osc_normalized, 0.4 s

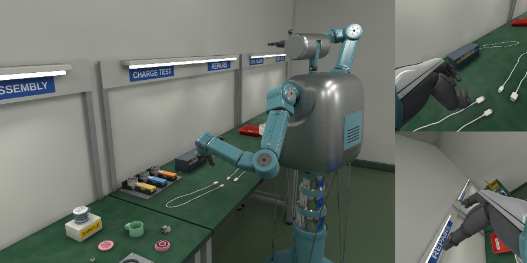R 465 -280 682, 99 15 4, 15 -99 0, 96, tips 15 -12 123, 21 106 124, 4 106 125. L 346 384 116, -2 -48 -88, -100 5 0, 13, tips 17 -27 106, 18 -67 108, 6 -43 74. Base. Camera -649 1305 656, 73 -63 -26, -66 -75 -2

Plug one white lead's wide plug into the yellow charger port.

[0.000, 0.000, 0.000, 0.000, 0.000, 0.000, -1.00, 0.000, 0.000, 0.000, 0.000, 0.000, 0.000, 0.000, 0.000, 0.000, 0.004, -0.009, -0.210, 0.000, 0.000, 0.000, 0.72, 0.000, 0.000, 0.000, 0.000, 0.000, 0.000, 0.000, 0.000, 0.000, 0.001, -0.002, 0.000]
